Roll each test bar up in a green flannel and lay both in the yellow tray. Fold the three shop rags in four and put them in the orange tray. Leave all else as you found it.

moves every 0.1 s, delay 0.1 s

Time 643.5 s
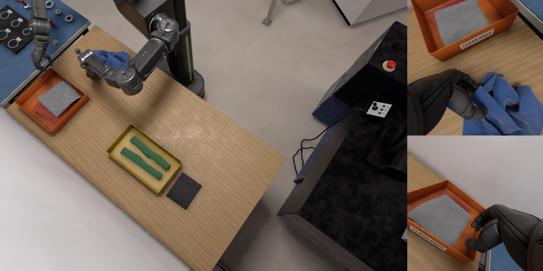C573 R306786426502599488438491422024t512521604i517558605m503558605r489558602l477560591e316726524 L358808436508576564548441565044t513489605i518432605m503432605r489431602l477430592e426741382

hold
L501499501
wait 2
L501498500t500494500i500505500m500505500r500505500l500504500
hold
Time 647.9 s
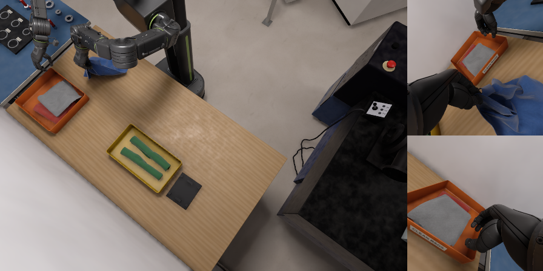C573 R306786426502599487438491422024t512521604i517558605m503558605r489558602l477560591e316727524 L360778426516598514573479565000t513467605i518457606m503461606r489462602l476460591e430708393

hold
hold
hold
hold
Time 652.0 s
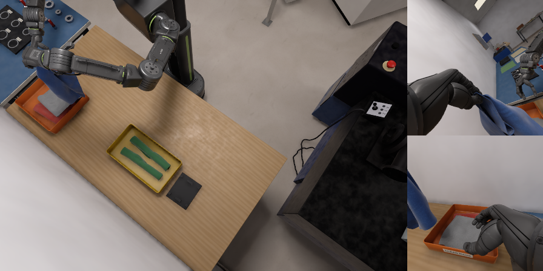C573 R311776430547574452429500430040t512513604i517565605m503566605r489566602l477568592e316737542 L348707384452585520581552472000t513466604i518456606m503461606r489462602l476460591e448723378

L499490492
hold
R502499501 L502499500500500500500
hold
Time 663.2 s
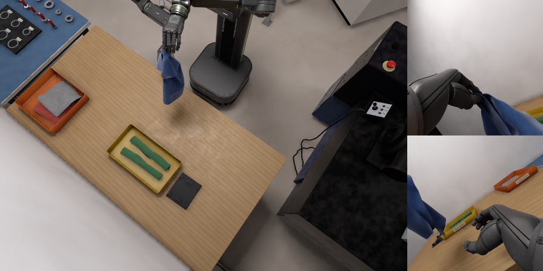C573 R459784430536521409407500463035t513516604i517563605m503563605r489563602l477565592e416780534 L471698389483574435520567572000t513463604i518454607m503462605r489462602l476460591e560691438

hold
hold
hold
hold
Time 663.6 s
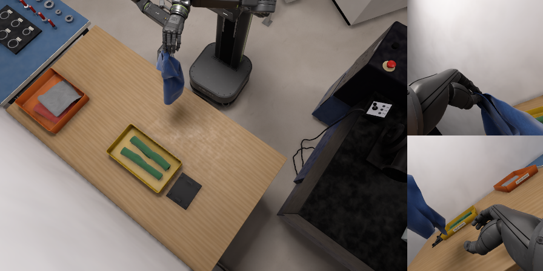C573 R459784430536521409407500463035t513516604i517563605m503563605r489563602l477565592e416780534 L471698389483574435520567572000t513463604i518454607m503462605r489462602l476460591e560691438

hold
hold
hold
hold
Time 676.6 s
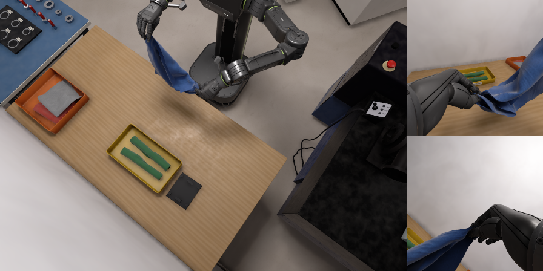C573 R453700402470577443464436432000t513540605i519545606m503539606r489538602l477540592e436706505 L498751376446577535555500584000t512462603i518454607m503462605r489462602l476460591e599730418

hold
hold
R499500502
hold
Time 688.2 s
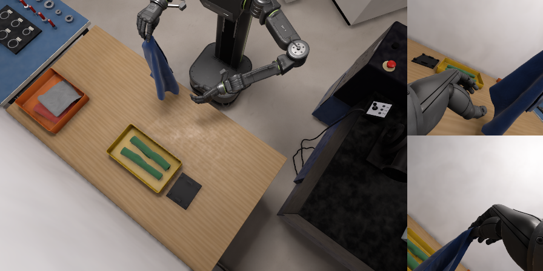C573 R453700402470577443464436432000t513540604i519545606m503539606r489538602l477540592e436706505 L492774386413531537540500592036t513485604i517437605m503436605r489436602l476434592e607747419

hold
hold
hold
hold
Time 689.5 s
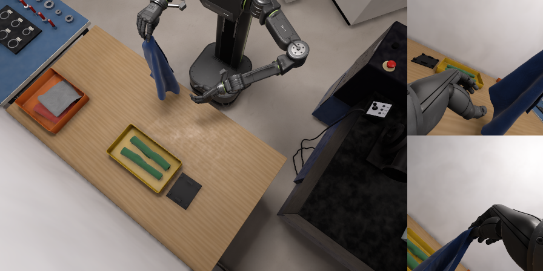C573 R453700402470577443464436432000t513540604i519545606m503539606r489538602l477540592e435707504 L492774386413531538540500592036t513485604i517437605m503436605r489436602l476434592e608750419

L500499502e501525502
Le499527502
Le499528503
L499499502e499529504
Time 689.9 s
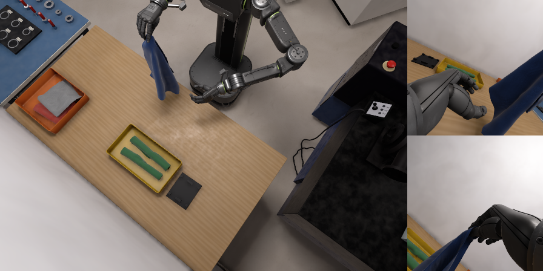C573 R453700402470577443464436432000t513540604i519545606m503539606r489538602l477540592e435707504 L492774386413532538540500592036t513485604i517437605m503436605r489436602l476434592e608758420

Le498531505
Le495532505
L499499503500499501500t500497500i500502500m500502500r500503500l500503500e494532506
L497497511501495502500t500495500i500504500m500504500r500505500l500505500e497525506
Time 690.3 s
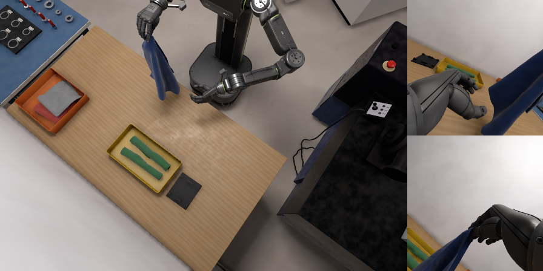C573 R453700402470577443464436432000t513540604i519545606m503539606r489538602l477540592e435706504 L492774386413532537539500592035t513485604i517437605m503437605r489436602l476435592e607769422

L494495522501491504500
L491492529501488505500t500491499i500503500
L490490531501486506500t500499500i500500501
L490490530501485507500t500493499i500503500m500502500
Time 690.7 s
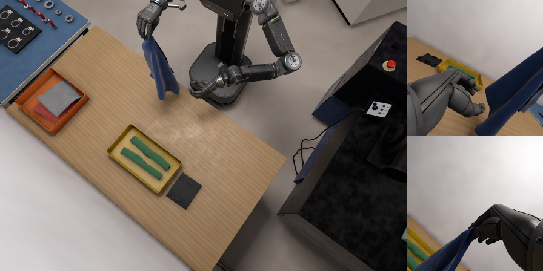C573 R453700403470577443464436432000t513540604i519545606m503539606r489538602l477540592e435707504 L489772394408527527528500596024t513478604i517441605m503440605r489441602l476439592e606778425

L490490529501485507500t500503500i500501500m500501500
L490490530501485507500
L490491529501486506500i500499500e470537513
L488493524501488505500e469529510
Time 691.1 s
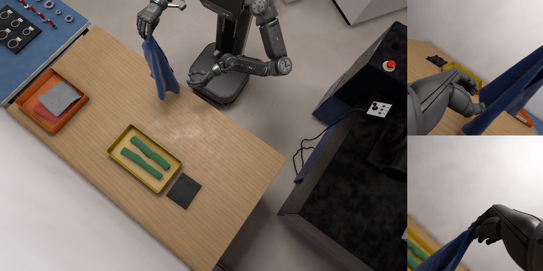C573 R453700402470577444464436432000t513540604i519545606m503539606r489538602l477540592e435707504 L486769402403521512512500599025t513479604i517442605m503441605r489441602l476439592e601789428

L485495517500491503500
L483497513500493502500
L483498510500494502500
L483498510500495502500
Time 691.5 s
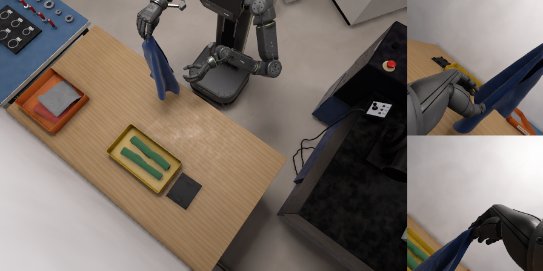C573 R453700402470577443464436432000t513540604i519545606m503539606r489538602l477540592e435706504 L481767407401516500500500600027t513481604i517441605m503441605r489441602l476439592e588799432

L484498510500495502500
L484498510500494501500
L485498510500494501500
L489498507
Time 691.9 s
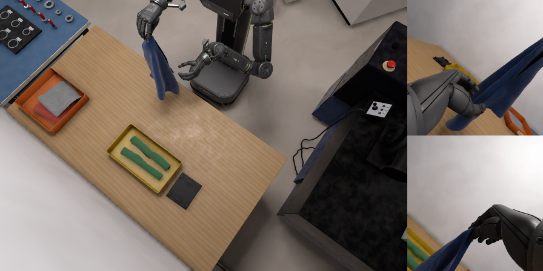C573 R453700403470577443464436432000t513540604i519545606m503539606r489538602l477540592e435706504 L476767409401515494494500600027t513481604i517441605m503441605r489441602l476439592e581803434

hold
hold
hold
hold
hold
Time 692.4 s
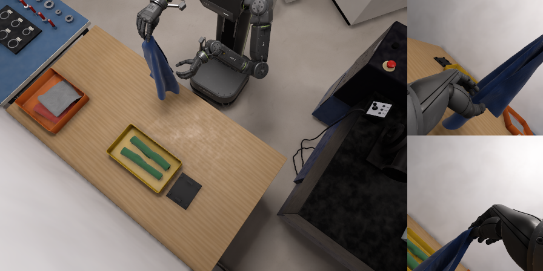C573 R453700403470577443464436432000t513540604i519545606m503539606r489538602l477540592e435706504 L474767410401514492492500600027t513481604i517441605m503441605r489441602l476439592e576805435

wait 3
L495499502
L491499503e491499498
L489500503
L490500503
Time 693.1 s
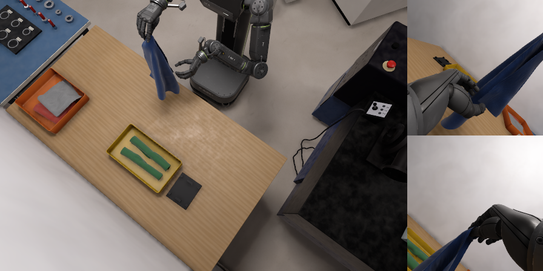C573 R453700403470577443464436432000t513540604i519545606m503539606r489538602l477540592e435706504 L472767411401514492492500600027t513481604i517441605m503441605r489441602l476439592e573804434

L492500503
L493499502
L493499502
L492500502
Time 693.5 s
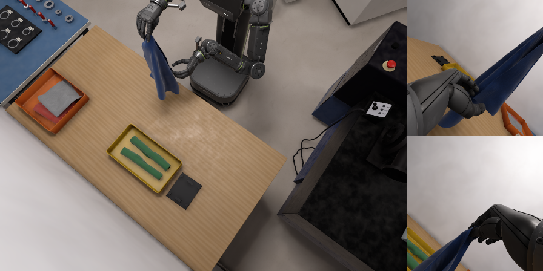C573 R453700403470577443464436432000t513540604i519545606m503539606r489538602l477540592e435706504 L468767411401514492492500600027t513481604i517441605m503441605r489441602l476439592e570805435

L492500502
L492500502
L493499502
L493499502
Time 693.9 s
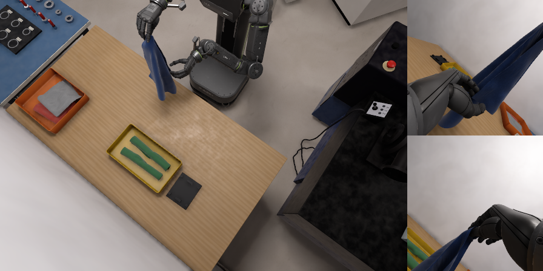C573 R453700403470577443464436432000t513540604i519545606m503539606r489538602l477540592e435706504 L466767412401514492492500600027t513481604i517441605m503441605r489441602l476439592e567805435

hold
L498499502
hold
hold
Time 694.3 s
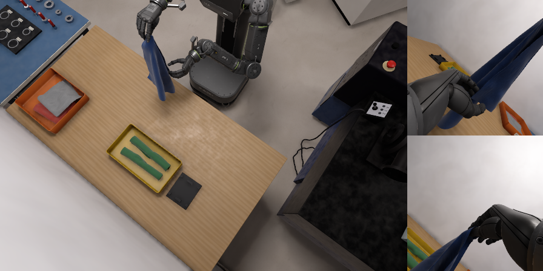C573 R453700403470577443464436432000t513540604i519545606m503539606r489538602l477540592e435706504 L464767412401514492492500600027t513481604i517441605m503441605r489441602l476439592e566805435

hold
hold
hold
hold
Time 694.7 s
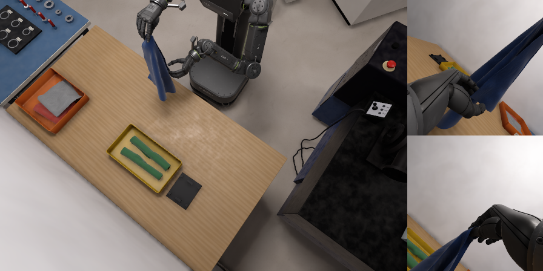C573 R453700403470577443464436432000t513540604i519545606m503539606r489538602l477540592e435706504 L464767412401514492492500600027t513481604i517441605m503441605r489441602l476439592e566805435

hold
hold
hold
hold
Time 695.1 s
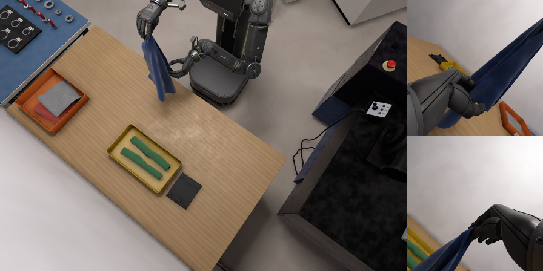C573 R453700403470577443464436432000t513540604i519545606m503539606r489538602l477540592e435706504 L464767412401514492492500600027t513481604i517441605m503441605r489441602l476439592e566805435

hold
hold
hold
hold
hold
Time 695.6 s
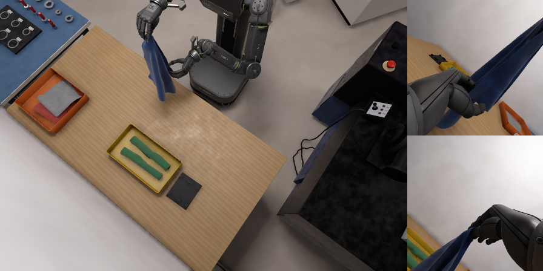C573 R453700403470577443464436432000t513540604i519545606m503539606r489538602l477540592e435706504 L464767412401514492492500600027t513481604i517441605m503441605r489441602l476439592e566805435

Lt500498500i500503500m500503500r500504500l500504500
Lt500496500i500504500m500504500r500506500l500505500
Li500504500m500504500r500506500l501505500
Lt500497500i500504500m500504500r500506500l501505500
Lt500497500i500504500m500504500r500506500l500505500
Li500504500m500504500r500506500l500505500
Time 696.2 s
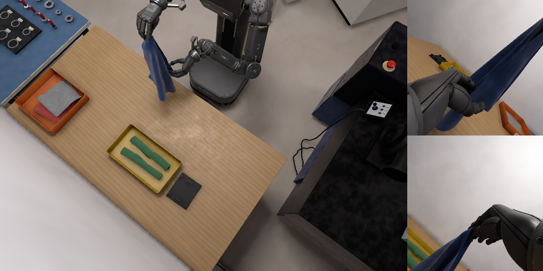C573 R453700403470577443464436432000t513540604i519545606m503539606r489538602l477540592e435706504 L464767412401514492492500600018t513477604i517446605m503446605r489447603l477445592e566805435

Lt500497500i500505500m500504500r500506500l500505500
Lt500497500i500505500m500504500r500506500l500505500
Lt500497500i500505500m500504500r500506499l500505500
Lt500496500i500505500m500505500r500506499l500505500
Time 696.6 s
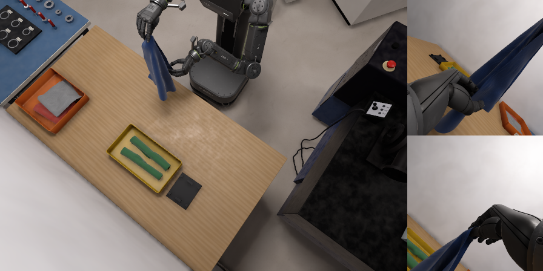C573 R453700403470577443464436432000t513540604i519545606m503539606r489538602l477540592e435706504 L464767412401514492492500600009t513473604i517452605m503451605r489456603l477452592e566805435

Li500505500m500505500r500505500l500505500
Lt500496500i500505499m500505500l500505500
Lt500496500i500506499m500505500l500504500
Lt499496500m500505500
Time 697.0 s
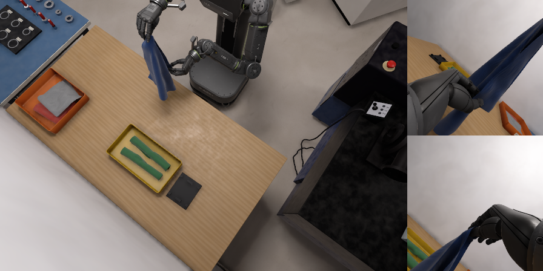C573 R453700403470577443464436432000t513540604i519545606m503539606r489538602l477540592e435706504 L464767412401514492492500600001t513470604i517457605m503457605r489461603l476457592e566805435

Lt500495500i500505499m500504500
Lt500494500
Lt500495499i500503499
Lt502480492i499511495m501506497
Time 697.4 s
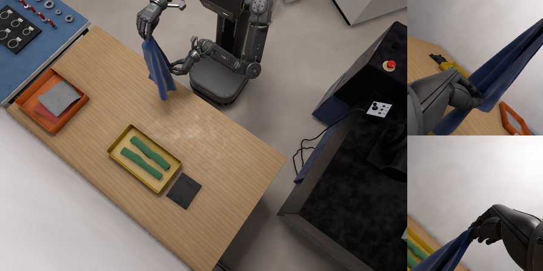C573 R453700403470577443464436432000t513540604i519545606m503539606r489538602l477540592e435706504 L464767412401514492492500600000t512470606i518458605m503460606r489462602l476460592e566805435

Lt504467483i497518491m502510495
Lt506459475i497523487m502512493
L501500500
hold
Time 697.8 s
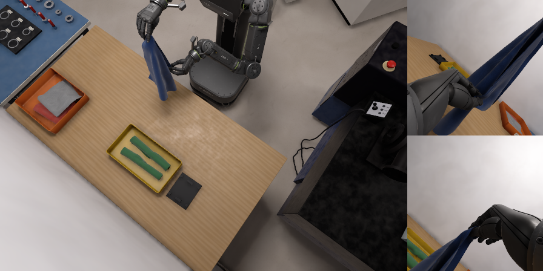C573 R453700403470577443464436432000t513540604i519545606m503539606r489538602l477540592e435706504 L464767412401514492492500600000t512468605i518459605m503462606r489462602l476460592e566805435

hold
hold
L500499500
hold
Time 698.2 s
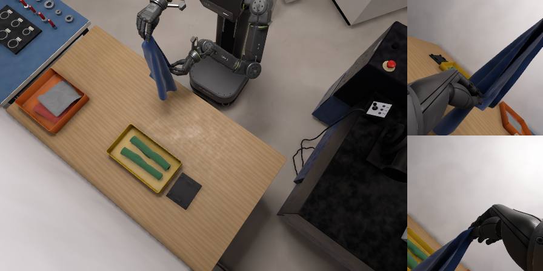C573 R453700403470577443464436432000t512540604i519545606m503539606r489538602l477540592e435706504 L464767412401514492492500600000t513468605i518459605m503462606r489462602l476460592e566805435

hold
L501499500
hold
hold
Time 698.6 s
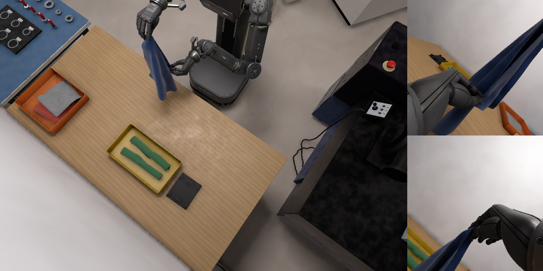C573 R453700403470577443464436432000t512540604i519545606m503539606r489538602l477540592e435706504 L464767411401514492492500600000t513467605i518459605m503462606r489462602l476460592e566805435

hold
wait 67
R499498502 L506497499498501498500
R497496502501501499500 L512494497496502495500
R496495502502502499500 L517491495495502492500e517484483
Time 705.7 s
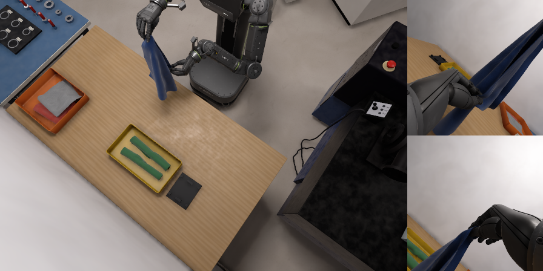C573 R452700403470577444464436432000t513540604i519545606m503539606r489538602l477540592e435706505 L466766411402516492493502600000t513467605i518459605m503462606r489462602l476460592e568804434

R495495501502502499500 L519489492495502491500e519480480
R495496501502502499500e504496500 L520487489494503490500
R494496501502502498500e504494502 L520486487494504489500
R494497501502502498500e505493502 L520485485493504488500
